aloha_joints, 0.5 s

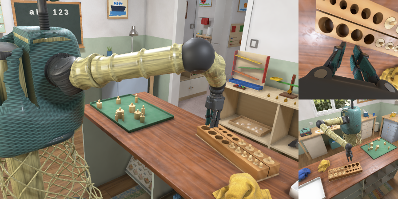R joints 121 57 39 99 -76 -65 43, 721 -456 146, -1 -1 -100, -20 -98 1, 24. Torso joints 696. Base. Camera -284 -1191 727, 57 74 -36, 80 -60 3
[2.107, 0.998, 0.674, 1.721, -1.327, -1.136, 0.744, 0.21, 0.696, 0.000, 0.000, 0.000]

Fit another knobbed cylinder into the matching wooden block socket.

[2.083, 0.873, 0.718, 1.847, -1.334, -1.088, 0.975, 0.21, 0.695, 0.000, 0.000, 0.000]
